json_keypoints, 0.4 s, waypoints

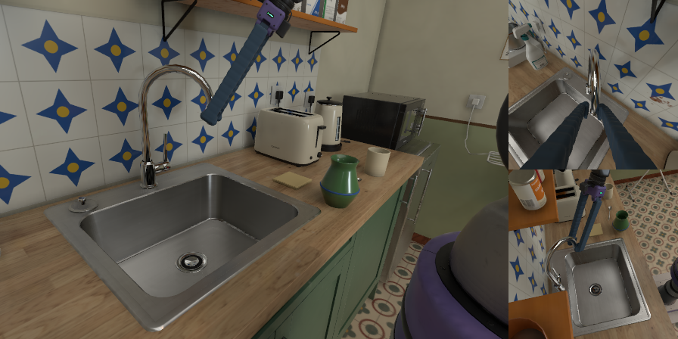R 727 -179 409, 43 26 -86, 54 -84 1, 27. Camera 122 367 567, 59 -72 -37, -76 -65 6
{"arm": {"points": [675.7, -210.4, 512.9, 714.4, -158.9, 408.9, 739.9, -198.7, 409.4]}}

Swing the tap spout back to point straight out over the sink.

{"arm": {"points": [640.9, -145.5, 513.0, 678.2, -93.4, 408.9, 703.8, -132.9, 409.0]}}
